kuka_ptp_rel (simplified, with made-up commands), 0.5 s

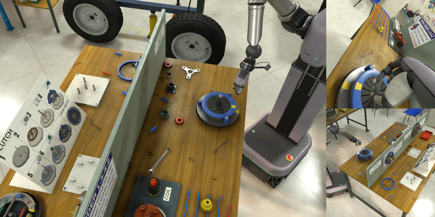R joints 149 31 11 129 43 20 -76, 461 -138 168, 2 1 -100, 97 24 2, 3, tips 15 27 90, 16 47 92, 6 38 53, -9 36 47. Torso joints 798. Base. Camera 1384 323 1244, -43 -46 -78, -73 68 0

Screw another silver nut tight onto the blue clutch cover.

PTP_REL {A1 0.39, A2 0.56, A3 -0.37, A4 0.35, A5 -0.37, A6 0.01, A7 -0.12}
GRIP(0.0)
SET_base({forward 100.8, left 65.5, turn_left -5.55})
